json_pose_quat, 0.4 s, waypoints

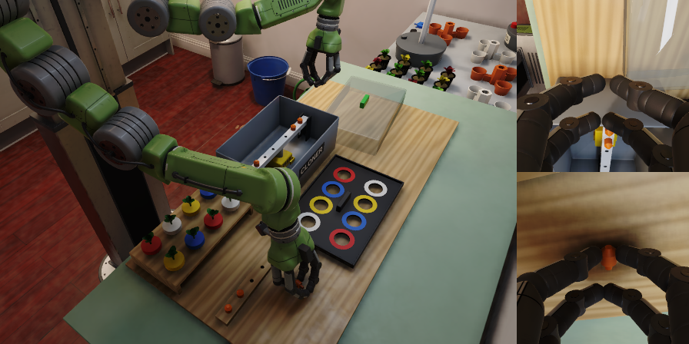R 677 -99 31, 30 -5 -95, 17 99 0, 9, tips 18 -7 147, 18 18 147, -18 6 146, -18 -6 146. L 415 423 161, 1 -21 -98, 100 1 0, 3, tips 18 13 144, 18 -6 146, -18 -9 144, -18 8 145. Base. Camera 857 -464 774, -43 56 -71, 82 58 -3
{"right": {"position": [0.677, -0.099, 0.031], "rotation": [0.153, 0.085, 0.984, -0.014], "gripper": 0.009, "thumb": [0.018, -0.007, 0.147], "index": [0.018, 0.018, 0.147], "middle": [-0.018, 0.006, 0.146], "ring": [-0.018, -0.006, 0.146]}, "left": {"position": [0.415, 0.423, 0.161], "rotation": [0.076, 0.701, 0.705, -0.072], "gripper": 0.003, "thumb": [0.018, 0.013, 0.144], "index": [0.018, -0.006, 0.146], "middle": [-0.018, -0.009, 0.144], "ring": [-0.018, 0.008, 0.145]}, "base": [0.000, 0.000, 0.000]}

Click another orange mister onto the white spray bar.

{"right": {"position": [0.677, -0.099, 0.029], "gripper": 0.000, "thumb": [0.018, 0.004, 0.142], "index": [0.018, 0.001, 0.141], "middle": [-0.018, -0.005, 0.140], "ring": [-0.018, 0.005, 0.140]}, "left": {"position": [0.416, 0.423, 0.161], "gripper": 0.000, "thumb": [0.018, -0.004, 0.134], "index": [0.018, 0.016, 0.131], "middle": [-0.018, 0.014, 0.130], "ring": [-0.018, -0.015, 0.130]}}
